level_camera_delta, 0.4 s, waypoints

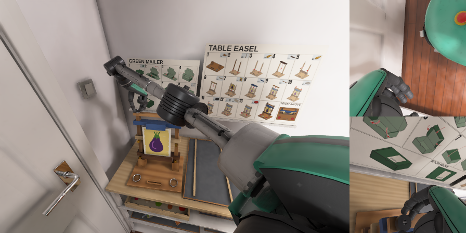R -189 291 536, -7 97 -23, 67 22 71, 24, tips 12 26 125, 24 67 126, 5 64 125, -10 43 56, -22 42 51. L -288 969 -306, 27 72 -64, 50 -67 -54, 25, tips 15 -27 124, 21 -67 126, 4 -66 125, -12 -68 122, -27 -70 109. Base. Head -36 31. Camera 1451, 1 53 85, 100 -1 0

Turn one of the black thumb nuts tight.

R499499500499500500508t502496500i500503500m500506500r500498504l500499504 L500500500500500500501t500500500i500500499m500501500l500499500 B500500500 E500500
